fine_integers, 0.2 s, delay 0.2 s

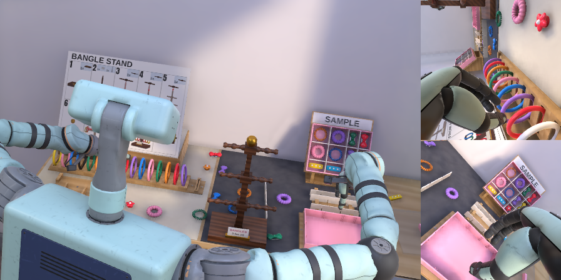R 653 -358 935, 0 0 -100, 96 28 0, 38, tips 12 14 104, 18 65 106, 3 65 105. L 626 326 828, 70 7 -71, -20 97 -10, 11, tips 12 -28 104, 18 -51 105, 3 -51 105. Base. Camera -542 -430 1801, 79 31 -53, 41 -91 9
65307,-35850,93488,18835,25112,-24,3821,1217,1398,10438,1806,6475,10572,334,6483,10512,62608,32586,82755,-2857,23385,-262,1108,1225,-2767,10446,1754,-5133,10509,318,-5139,10526,0,0,0

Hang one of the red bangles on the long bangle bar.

65368,-35842,93448,18840,25120,-23,3827,1229,1370,10440,1803,6488,10572,337,6488,10508,63193,32919,81845,-2656,23297,-84,1147,1227,-2744,10450,1729,-5165,10552,319,-5157,10534,-13,-18,0
